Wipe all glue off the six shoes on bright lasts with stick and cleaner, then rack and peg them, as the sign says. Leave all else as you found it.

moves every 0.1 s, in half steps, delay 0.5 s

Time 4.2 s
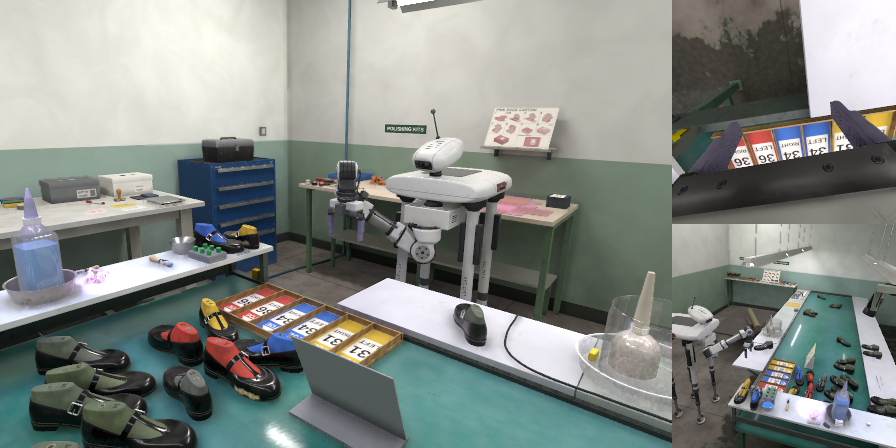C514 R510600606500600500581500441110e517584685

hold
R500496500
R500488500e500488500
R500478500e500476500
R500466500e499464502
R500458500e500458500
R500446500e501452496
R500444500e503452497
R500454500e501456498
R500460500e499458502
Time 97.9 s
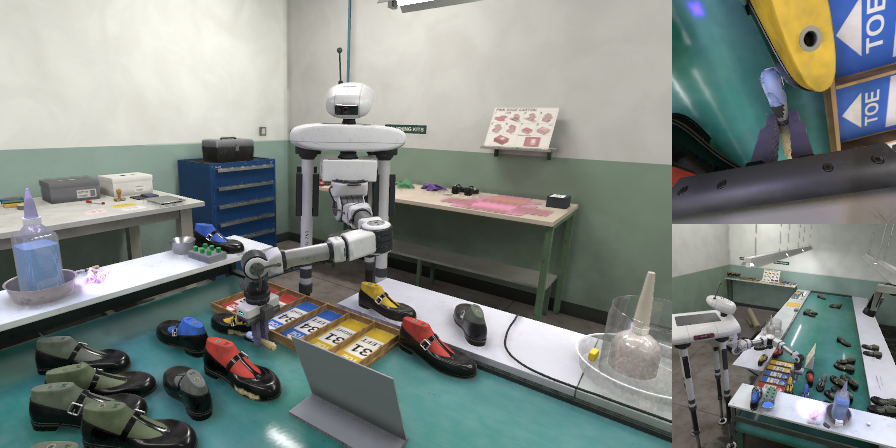C514 R452651514504600506565493575014e532583547

R442500540
R504500525500496500500
R548498499
R565500482
R574502474501506498500
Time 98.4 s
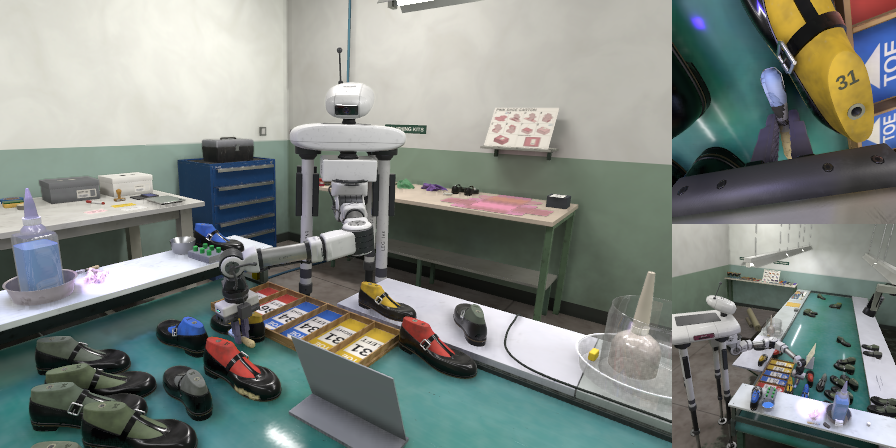C514 R434652519507600506571491570014e518583545

R574502472
R569504475501506496500
R562504478
R555504484501496496500e538508508
R553502490501490496500e534504506
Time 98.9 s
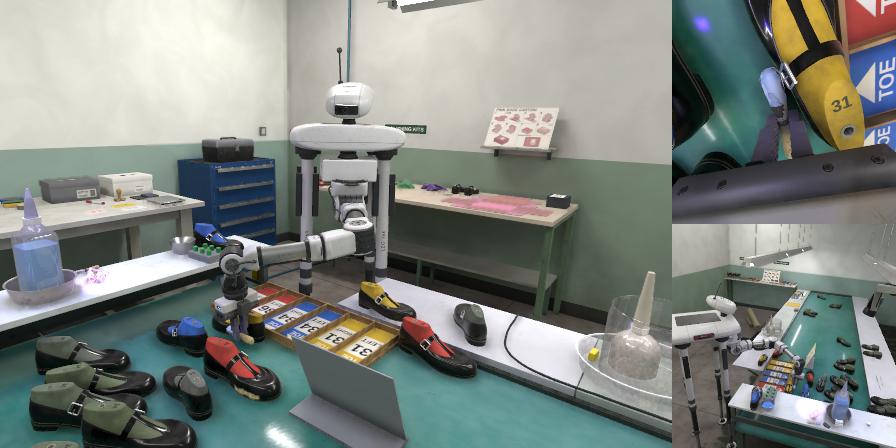C514 R437651520505600506569492572014e519582545

R540504489e522500504
R517504489e504502501
R457502507501510498500
R400500527501516498500
R372502544500514500500
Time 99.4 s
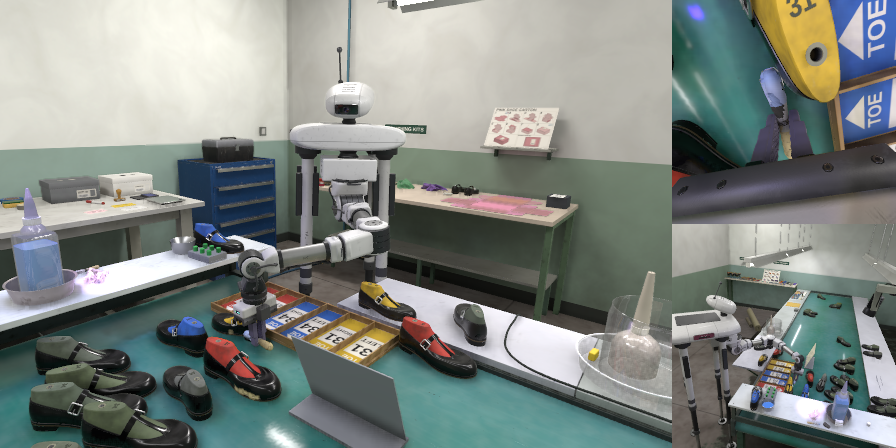C514 R451651514504600506566493575014e530583546

R384502546
R443500538
R504498525500496500500
R548498499
R562500483500500500500
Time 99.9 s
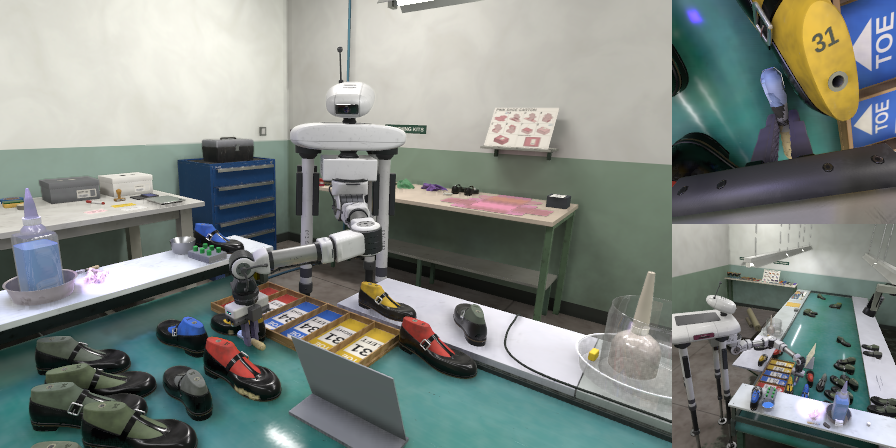C514 R441652516507600507570490571014e524583546

R574502472
R574502472501506496500
R567502474
R560502478
R555502484501496496500
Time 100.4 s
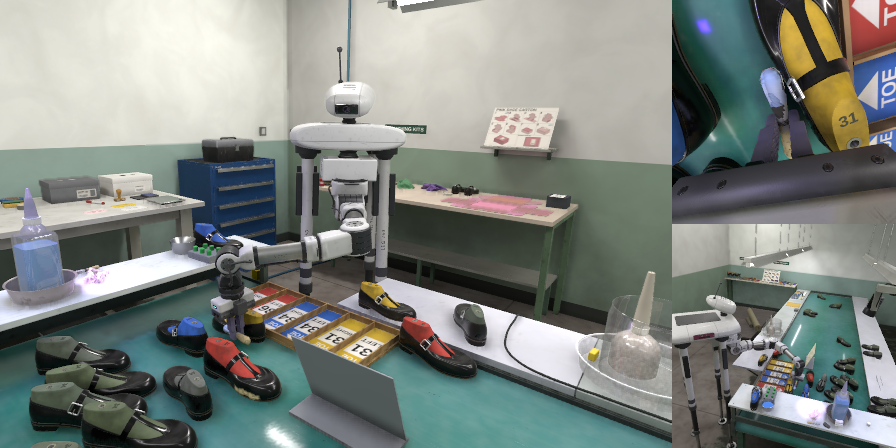C514 R435651522505600506569492572014e516583545

R553504490501490496500
R540504489501492496500
R516504491501502496500
R457502507501512498500
R400500527500516500500
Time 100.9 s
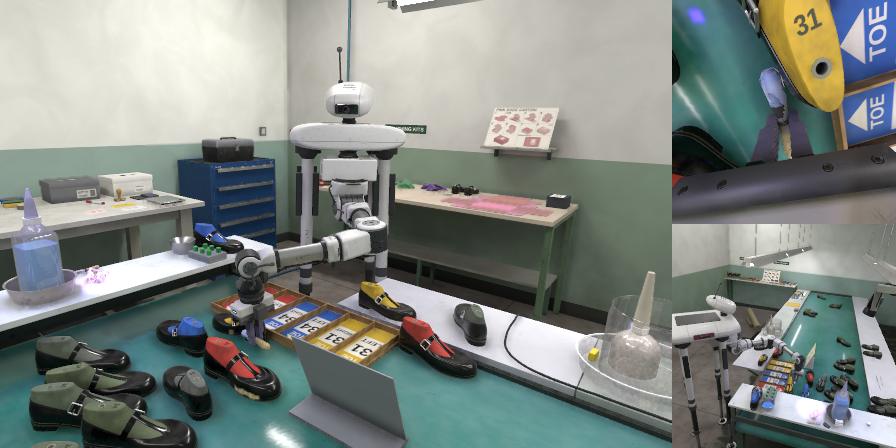C514 R449651514505600506569493572014e528582546

R372502544500512500500
R384504548500506500500
R441502538500500500500
R499498525499496502500
R522498510
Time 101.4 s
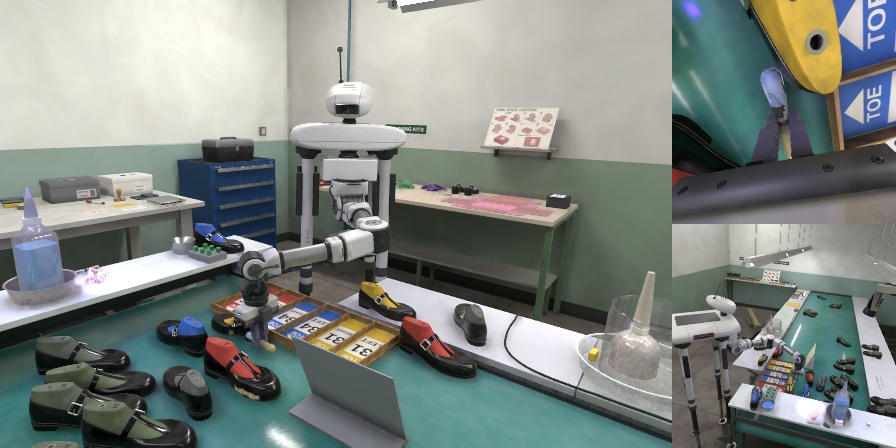C514 R452651513506600507567491574014e530582546

hold
hold
R507502505
R512502502
R535500492
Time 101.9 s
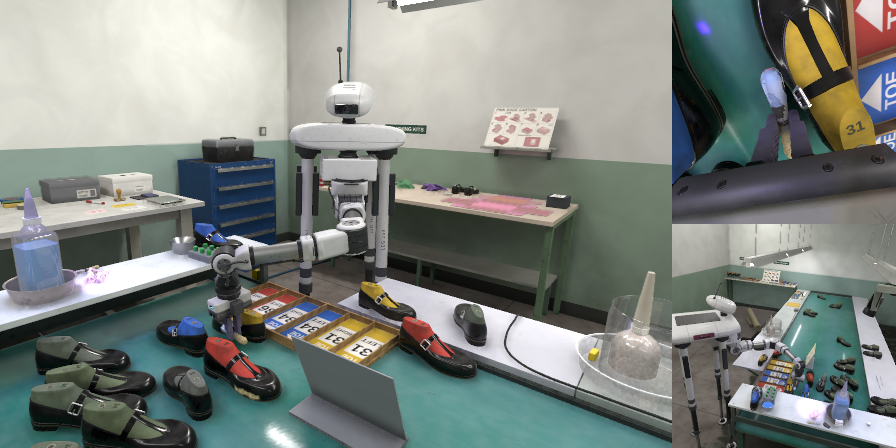C514 R432651523506600506569492572014e514583545

R562500478e548502503
R577502471501506496500e555504506
R574504472
R567502476
R560506478
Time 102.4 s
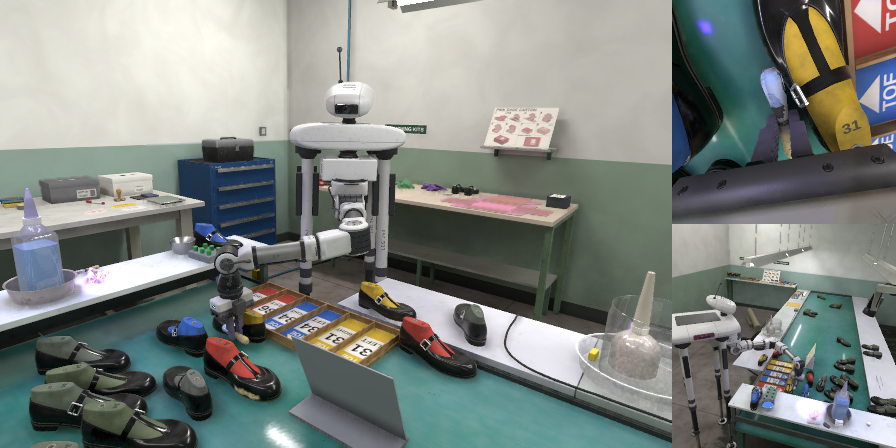C514 R432651523505600506569493572014e516583545

R558504483501498496500
R553502490501490496500
R540502489
R516504491
R459502506501512498500
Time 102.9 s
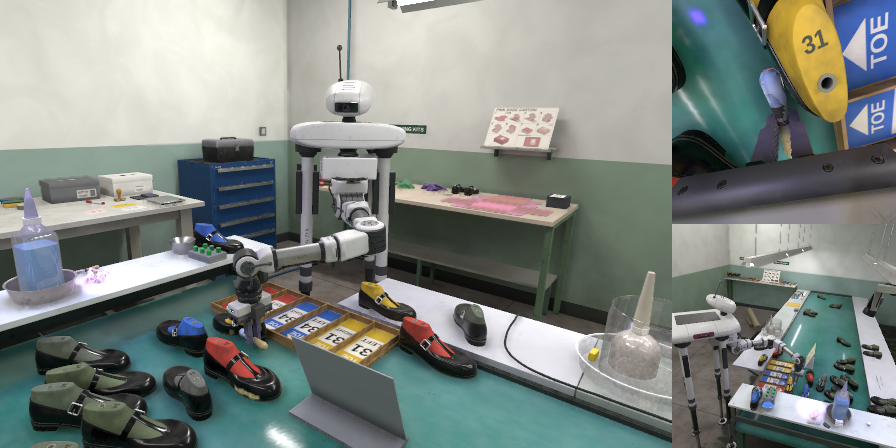C514 R446651516505600506569493572014e527583546

R400500527500516500500
R373500542498512499500
R384502548498506499500
R441502538499500502500
R502500522499496502500
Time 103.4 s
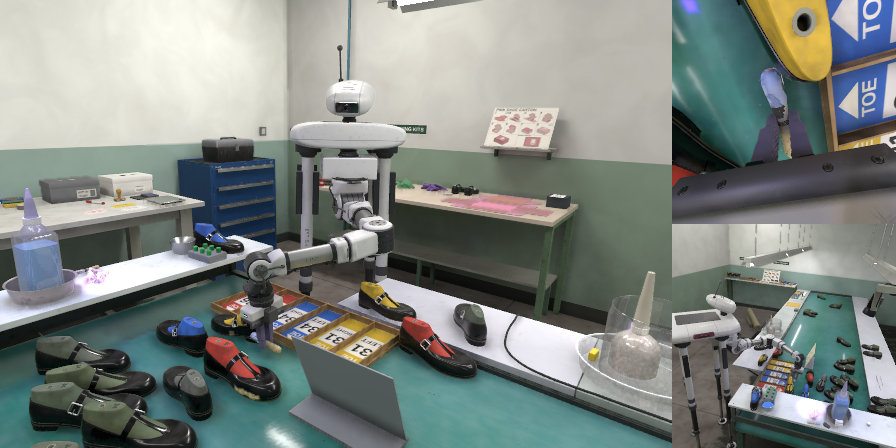C514 R455651512506600507566491575014e533583547

R547498500
R566500484
R574502472503504499500
R577504471
R569504475501506496500
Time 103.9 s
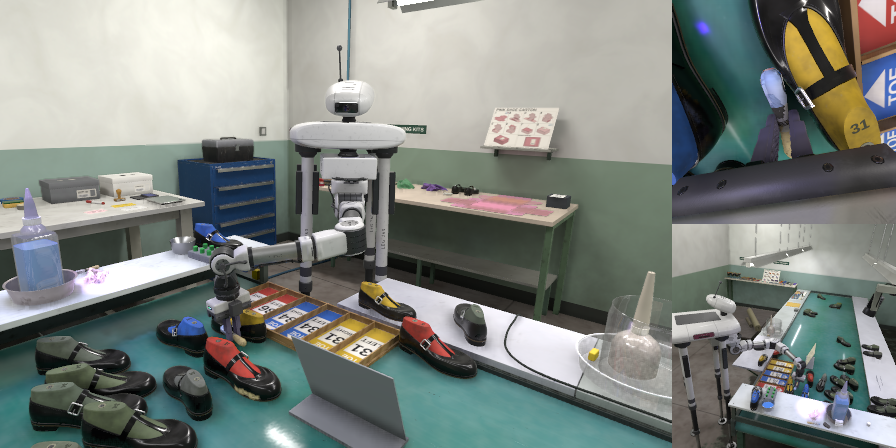C514 R431652522507600506570491571014e513583545

R562504478
R555502484501498496500
R554502488501490496500
R540504489501492496500e524506505
R516504491
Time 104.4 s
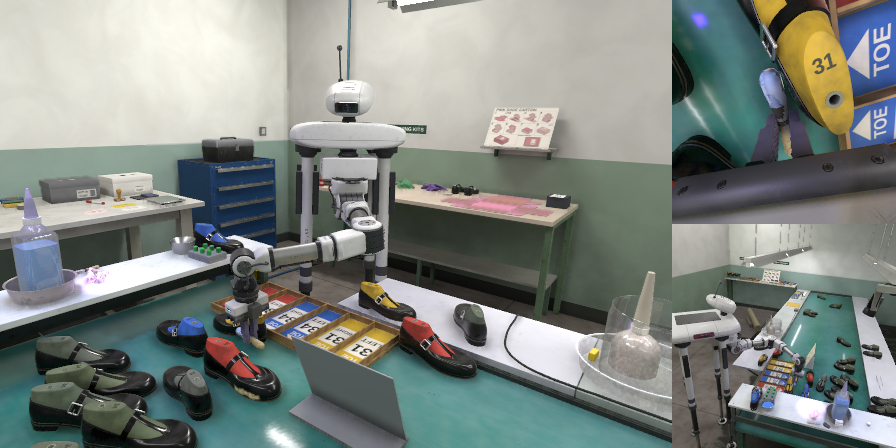C514 R445651516504600506569493572014e525582546

R457502507501510498500
R400498527498516499500
R372502544498514499500
R386504547500508500500
R443502538501500503500
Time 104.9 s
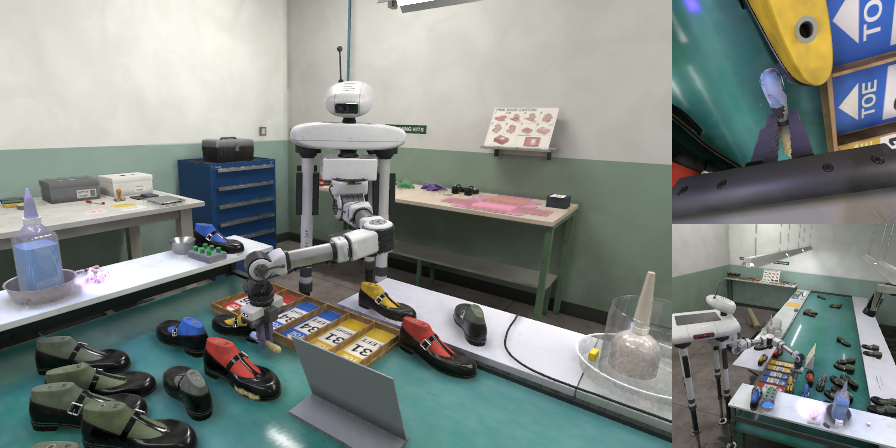C514 R455651512505600507564492576014e533582547

R504500523499496502500
R547498500
R564498483
R574502474
R575504471
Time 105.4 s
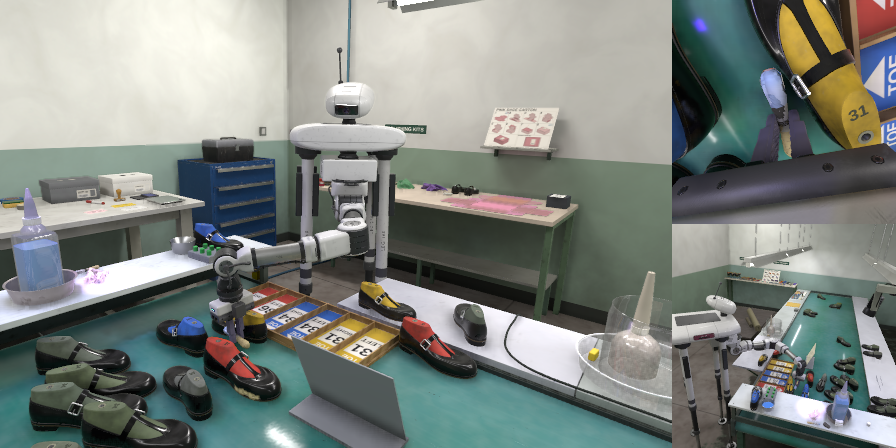C514 R432652520507600506571490569014e515583545

R567504474501506496500
R560504478501506496500
R555502484501498496500
R554502488501490496500
R540504489
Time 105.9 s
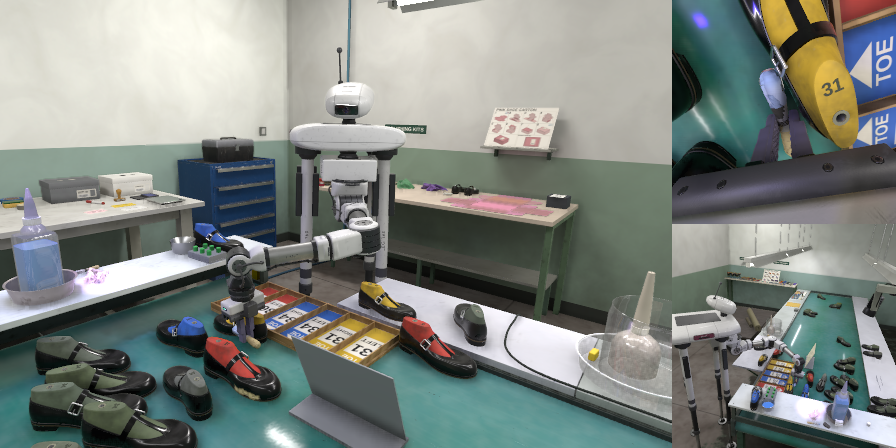C514 R441651518505600506569493572014e523582545

R521502489501498498500
R480488490501498503500
R440470490499490508500
R405456490499482515500
R392452492498478516500
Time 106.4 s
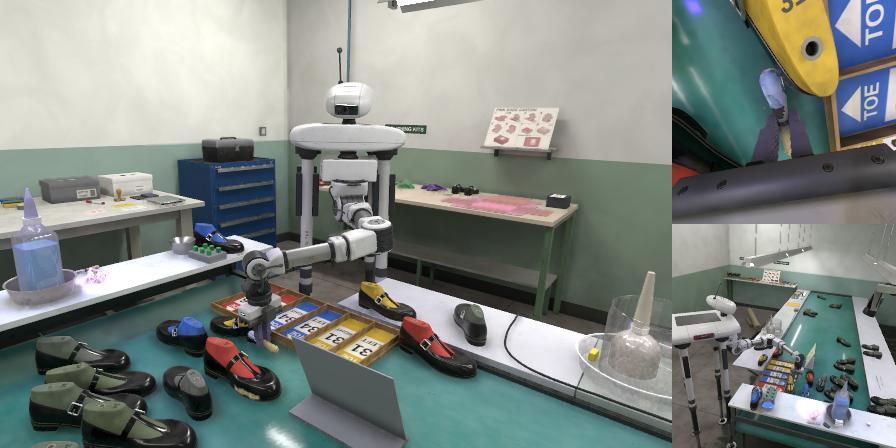C514 R454651512505600506564492576014e532582547

R405458492499480515500
R429470495498486512500
R463484497
hold
hold
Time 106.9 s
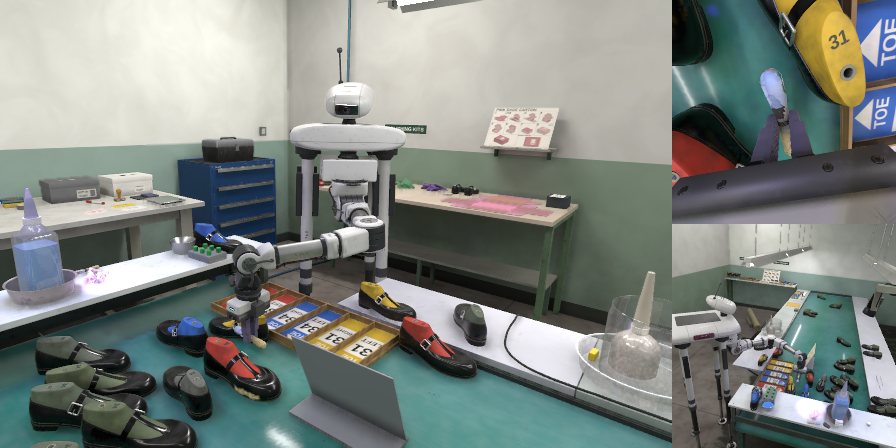C514 R442645510498600507558495581014e526581546

Re502508501
hold
hold
R518522513501504492500
R539544527501510485500
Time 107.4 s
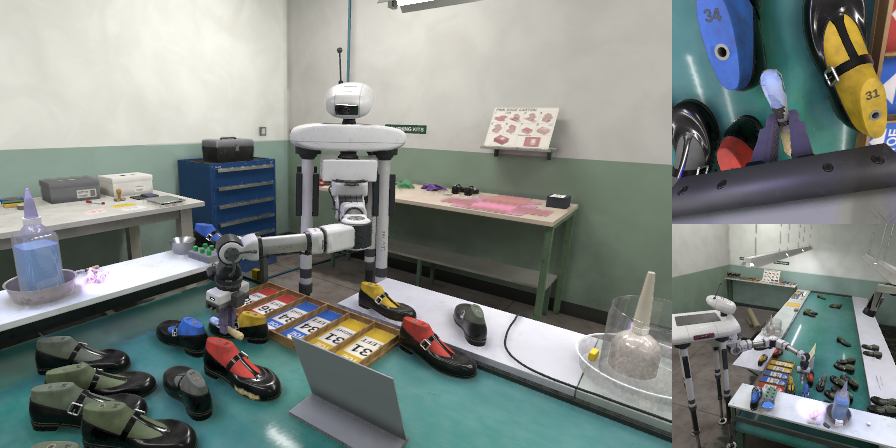C514 R430639509491599505551500586014e516579545

R551560534503512482500
R549554533503514482500
R535536532502526488500
R526514527500534494500
R536502507501526498500
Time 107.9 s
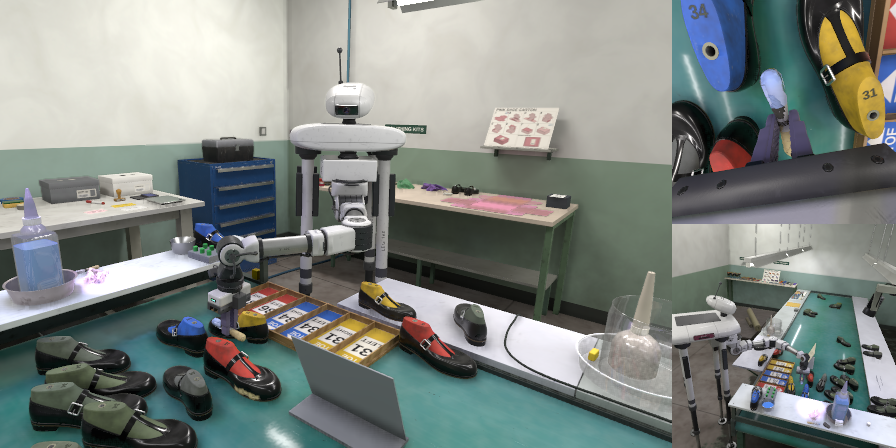C514 R432642511495600506553498585014e517580545

R554500488
R562504476
R557504479
R552504485501498496500
R550504491501490496500
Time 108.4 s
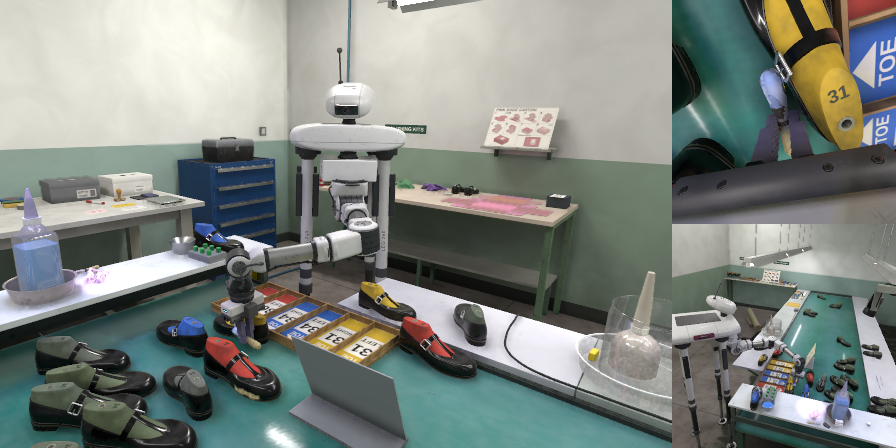C514 R441651518505600506568492573014e522583545

R538504491
R518504492
R471502504501514498500
R425500519499518497500
R403500532
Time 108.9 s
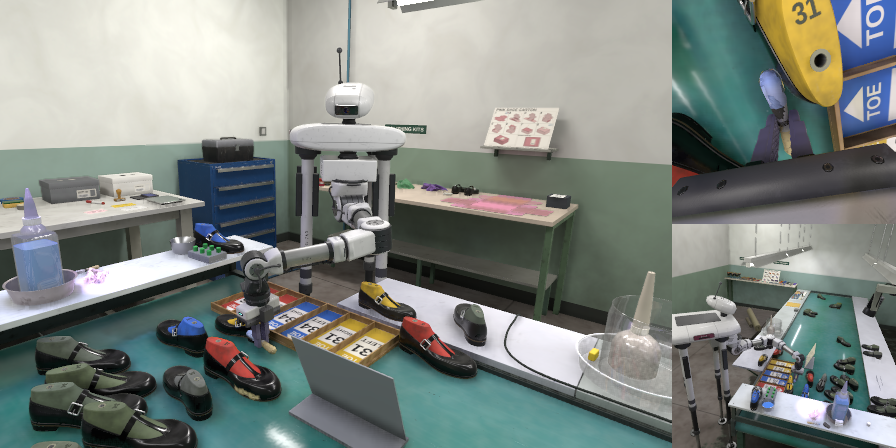C514 R453651512505600506566492574014e531582547

R413500538500504500500
R457500535
R504500525
R542500501
R559502484
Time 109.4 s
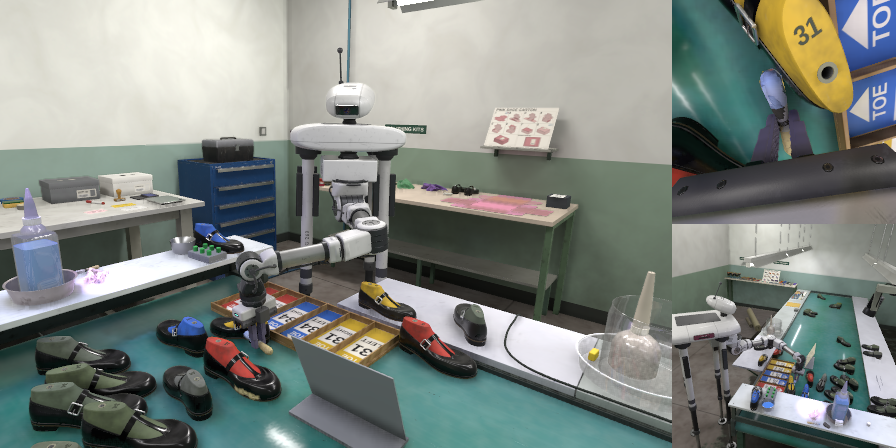C514 R447651513507600506570491571014e528582546

R562504476
R557504479
R553502484501498496500
R551504489501490496500
R538504489
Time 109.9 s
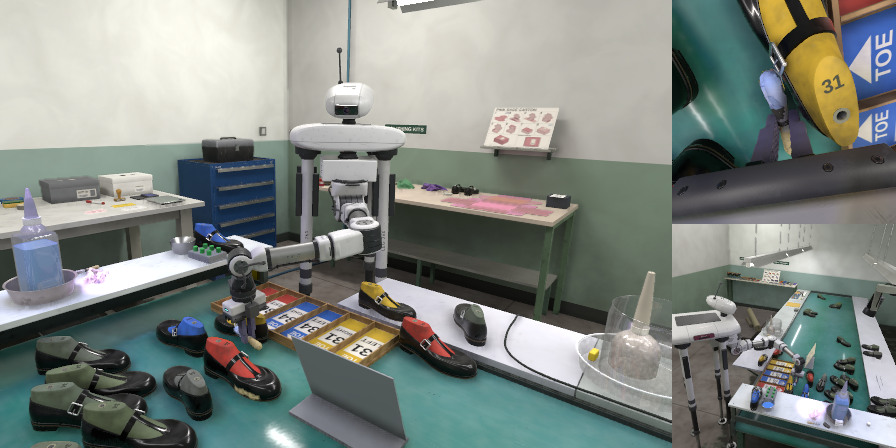C514 R443651517505600506569493572014e524582545

R516504491
R469502503499512497500e470510495
R423500516498516499500e437508487
R403500530500512500500
R416502537
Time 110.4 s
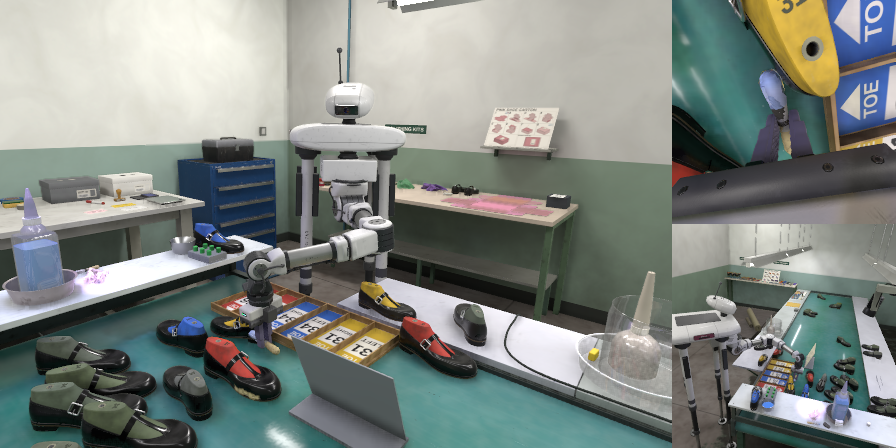C514 R455651511504600507564492577014e533582547

R457498535
R504500525
R542500501
R562502483
R565504475
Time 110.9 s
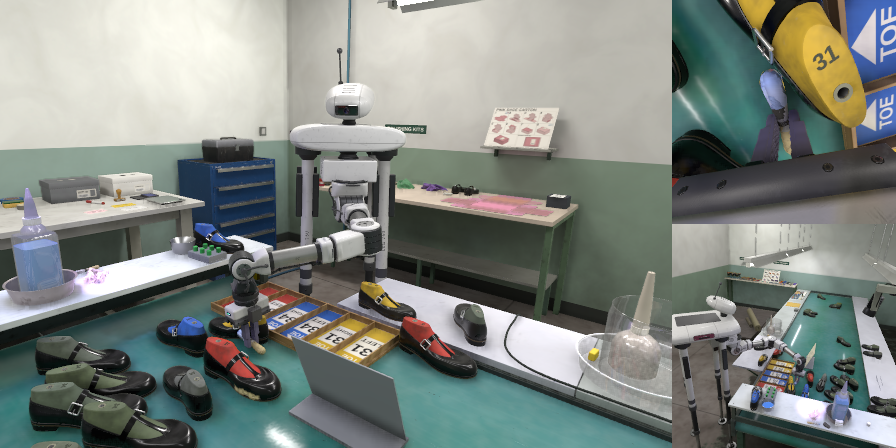C514 R443652514506600506570491571014e524583546

R555504478
R551502483500496496500
R549502489500490496500
R538502489501492498500
R518500487
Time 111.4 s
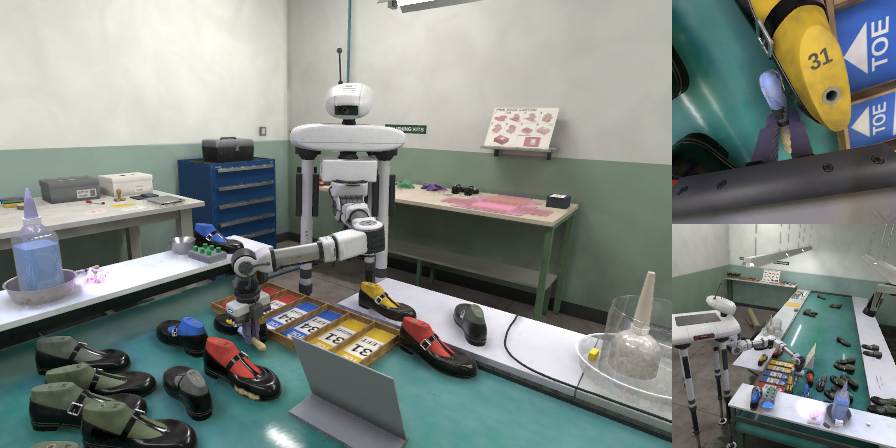C514 R446651515505600506569492572014e526583546

R476488489501496503500
R435470491499488508500
R405456490499482515500
R391452489498478516500
R403458491497480514500
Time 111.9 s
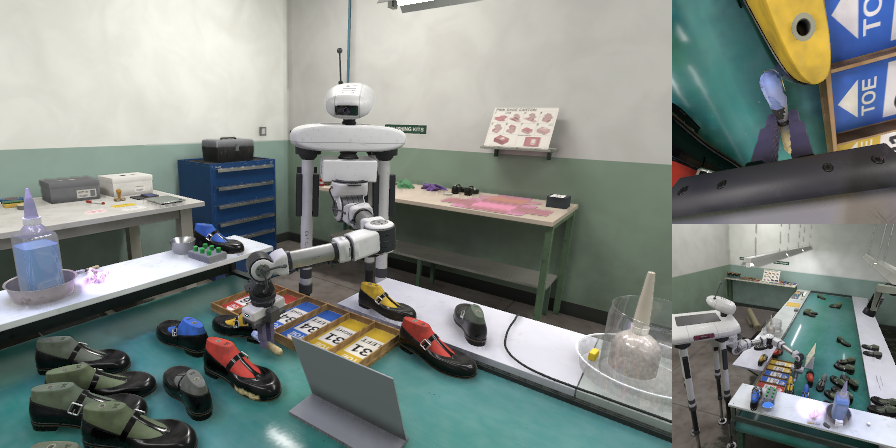C514 R457651511505600507565492576014e534582547

R427468494498486512500
R463484497
hold
R500500500
hold
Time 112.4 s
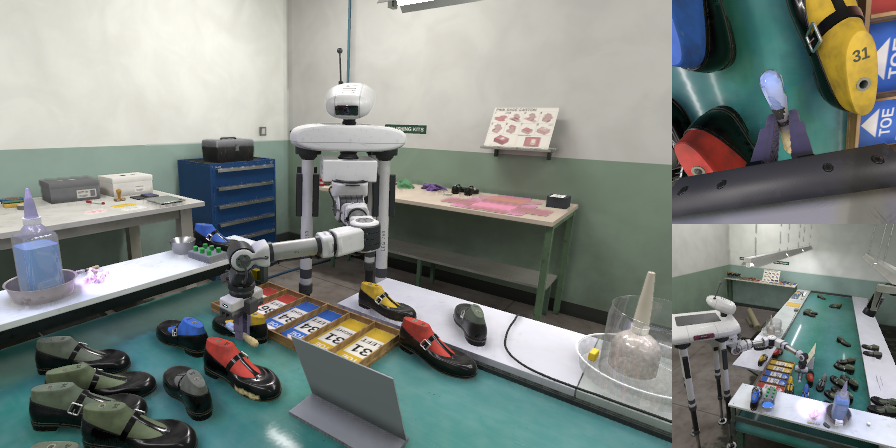C514 R437642509495600507555497584014e523581545

hold
hold
R493474506500492500500
R484448513499480497500
R463432535498454495500
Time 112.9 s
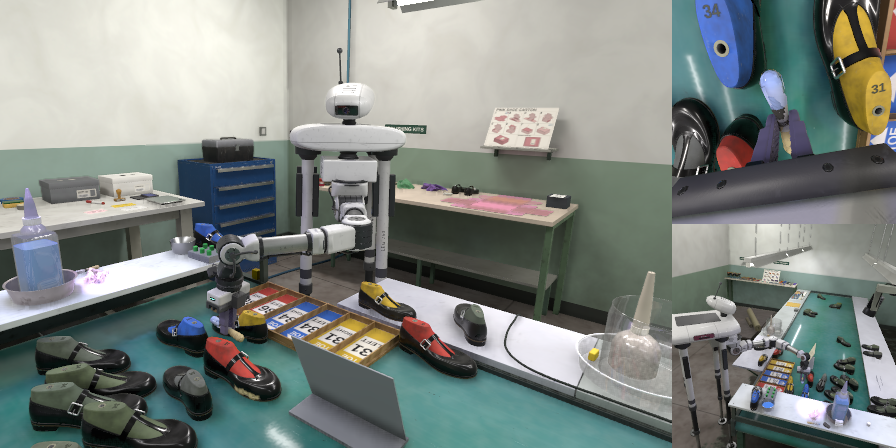C514 R430639508491599505551500586014e517580545

R443436555498430493500
R429448570498414493500
R426462573500410494500e434470505
R428472573503408493500e433478509
R428476573503406493500e425478512
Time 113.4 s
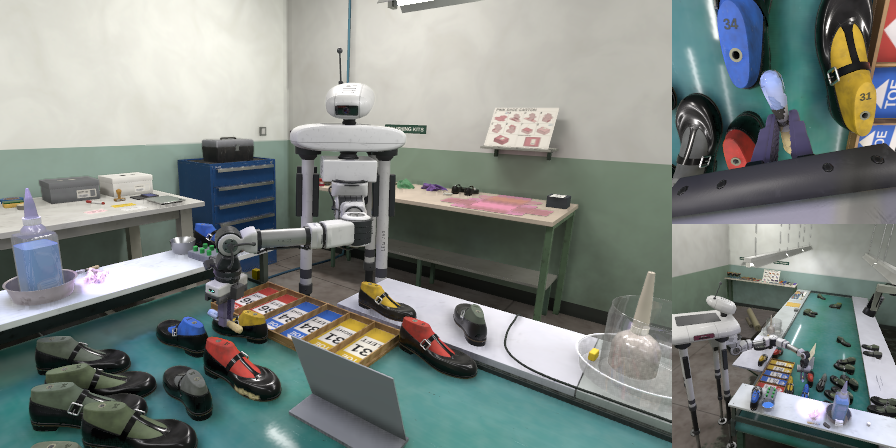C514 R428633510492600504543500590014e516577545

R428476573503406493500
R425474574505408493500
R427476575507408494500
R424476576508408496500
R424476576507406498500
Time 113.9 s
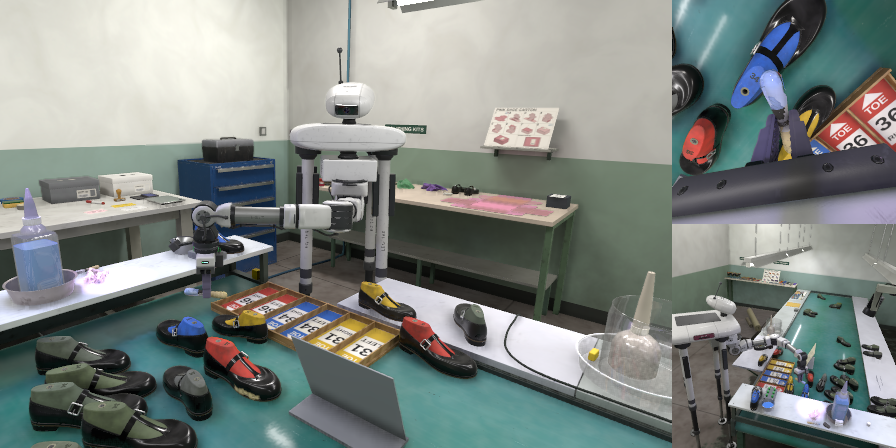C514 R410621528498600500468499595014e502567546

R424474576509406499500
R425474574509408499500
R423474574508408501500
R421478575507408503500
R421482575509408505500
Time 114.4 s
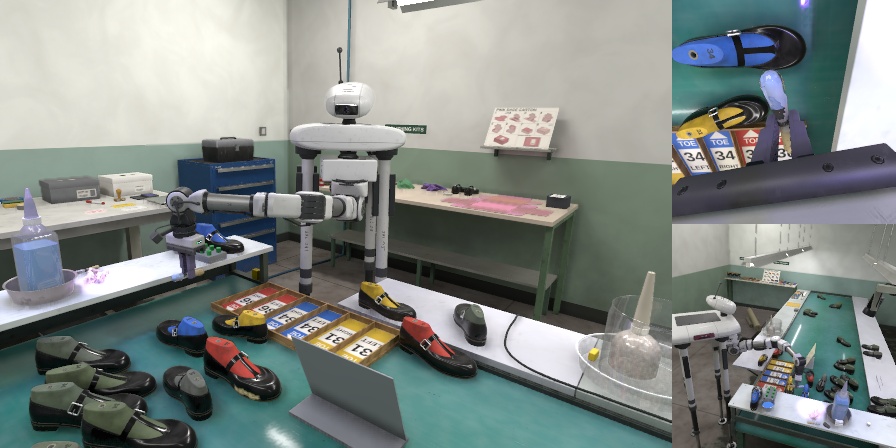C514 R391615548502600505409500541014e482562552

R421492573509408505500
R426508566507412505500
R446532548505436504500
R468548529503462503500
R488546510501484503500
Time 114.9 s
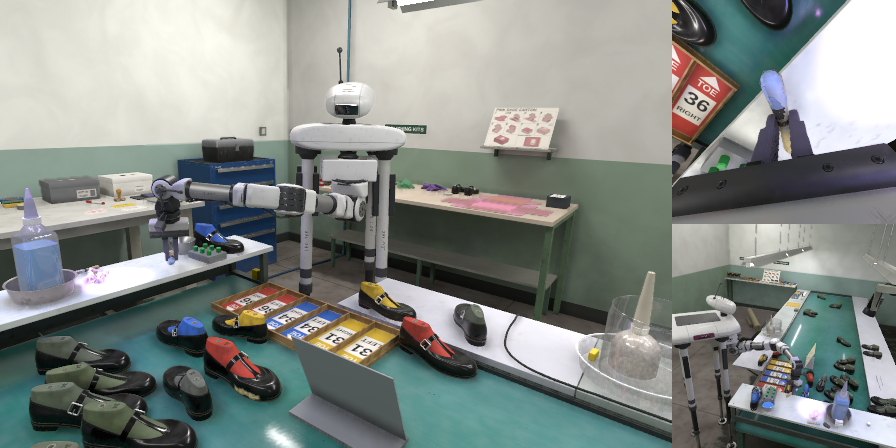C514 R372609568495599511408500461014e466559561

R496530505499494502518
R502516501
hold
hold
hold
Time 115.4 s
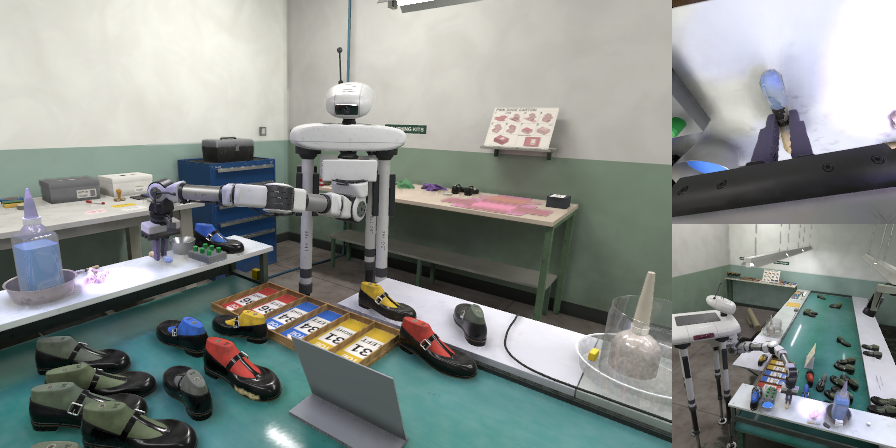C514 R358615581486598510444500417014e457559568

hold
R500476500
R503452497
R522436487501500498500
R545442472499498497540
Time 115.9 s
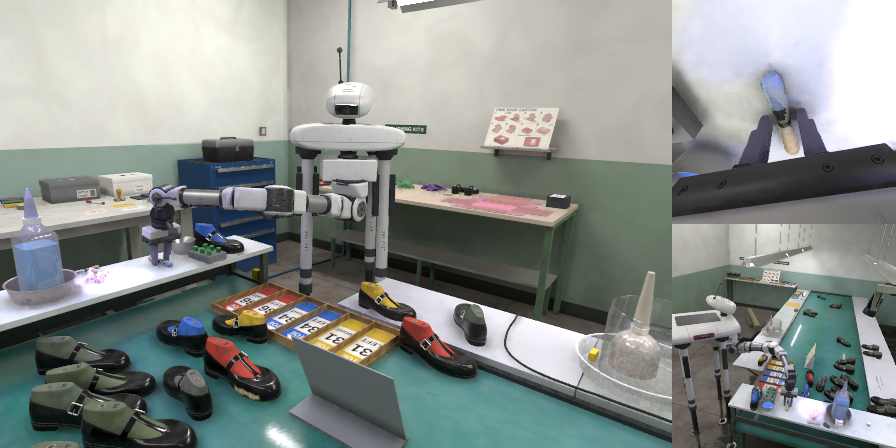C514 R358618581485598510445500417032e457561567

R575472453498498495540
R599508441496498494540
R612536435496496492540e600506444
R612544435
R609548436498498493500
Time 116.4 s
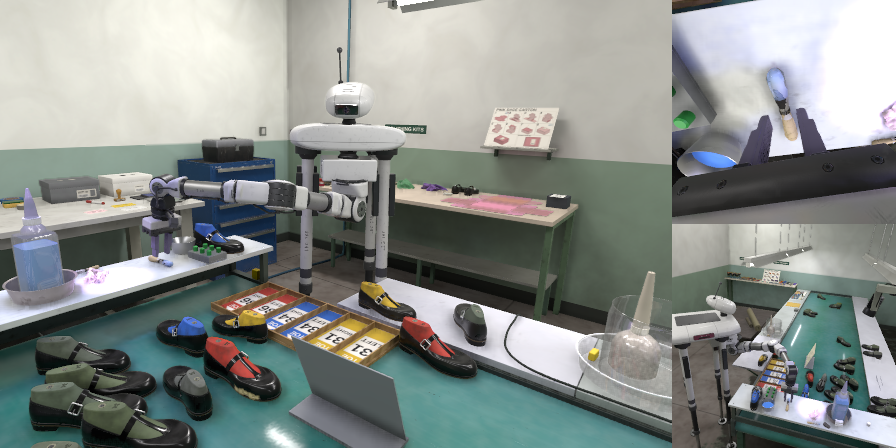C514 R361608580486598510445500417032e459557567

R609548436496498492500
R609548438496496492500
R609546436496496492500
R609546436496498492500
R609546436496498492500
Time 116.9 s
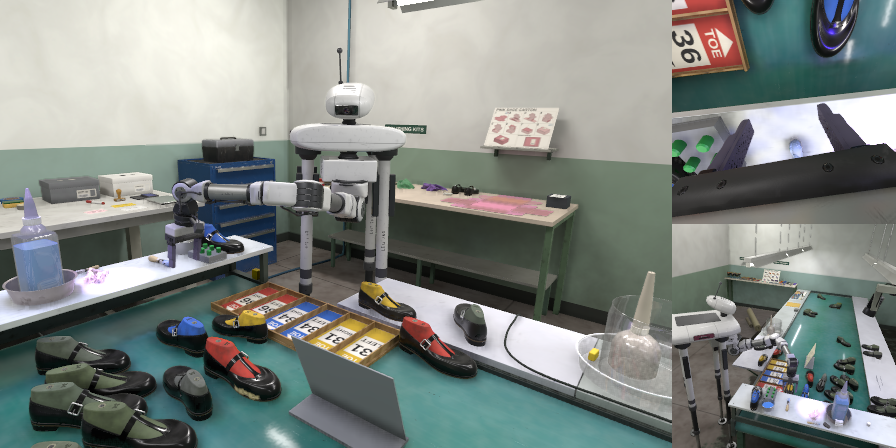C514 R386613564489599506447500415080e480555555

R607546438496496492500
R603544442496496494500
R584536452498498495500
R560526465498498495500
R530512482
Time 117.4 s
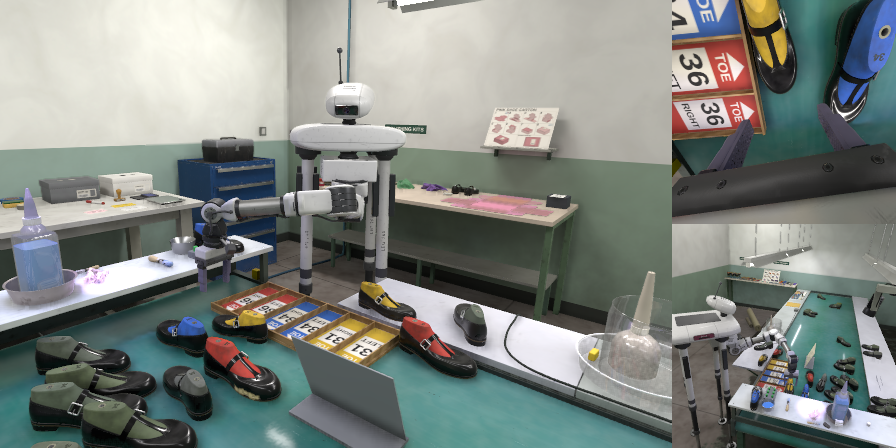C514 R414625547495600503449500414080e505556548

R511504493
hold
hold
R497530501
R496558500
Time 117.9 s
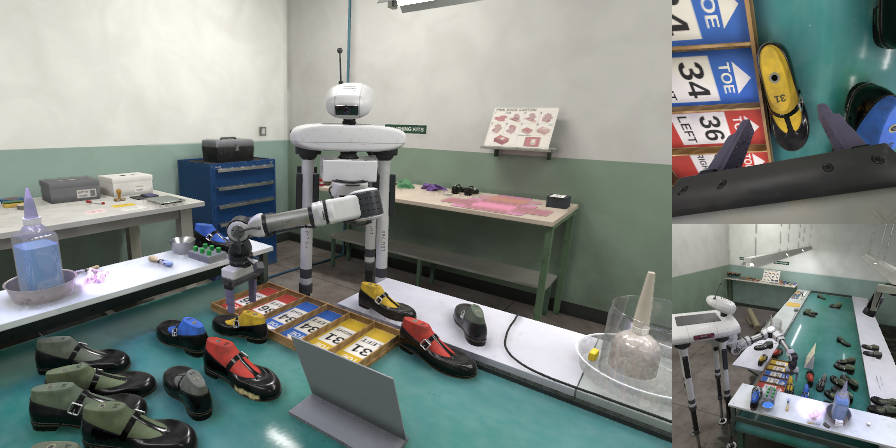C514 R435634534500600500451500413080e523559548

R496568500
R498558499500500500460
R500538500500500500460
R500518500500500500460
R500504500
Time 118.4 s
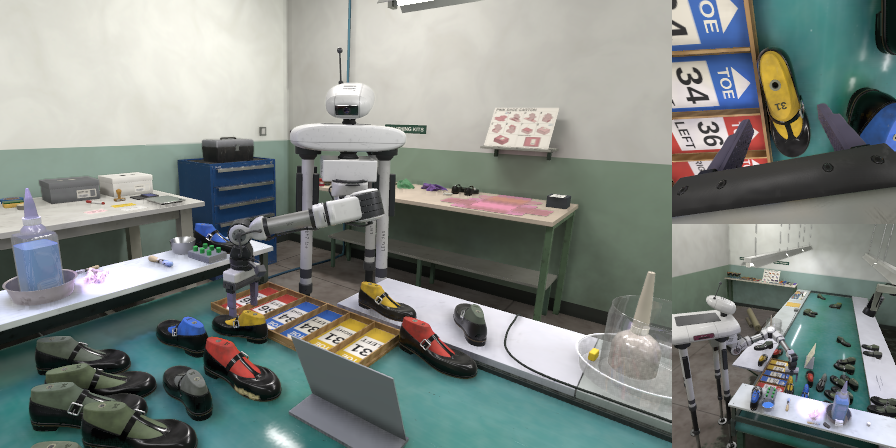C514 R436636534500600500451500413080e524559548

R500500500500500500460
R500500500499500502460
R500500500499500502490
R500500500500500500490
R498500499500500500490
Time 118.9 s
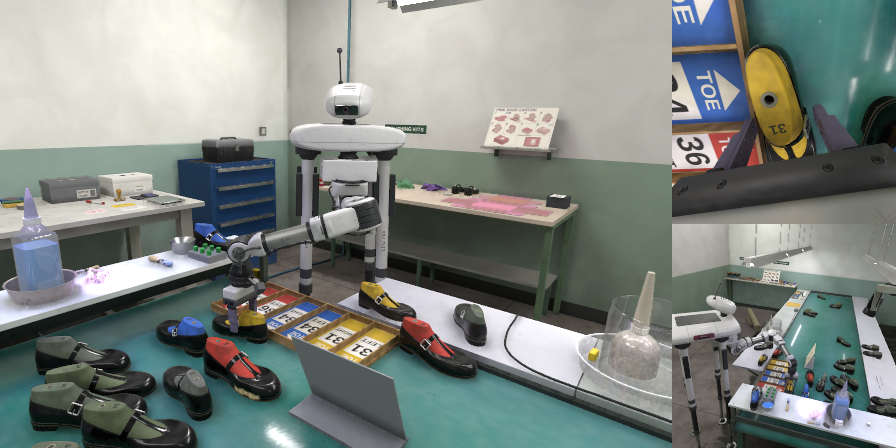C514 R435649534500600500451500413063e522566546

hold
hold
R500486500
R500470500
R500446500
